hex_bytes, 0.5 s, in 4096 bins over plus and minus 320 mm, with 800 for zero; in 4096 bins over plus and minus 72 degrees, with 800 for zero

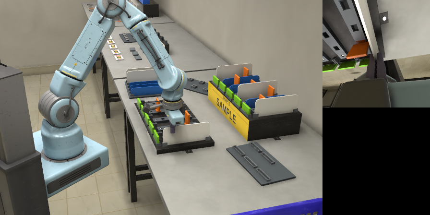R 33 679 1262, 0 100 0, 25 0 -97, 2. Base. Camera 765, 0 42 91, 100 1 0

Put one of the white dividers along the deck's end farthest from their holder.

7FD7F880D800800800CF2800800800
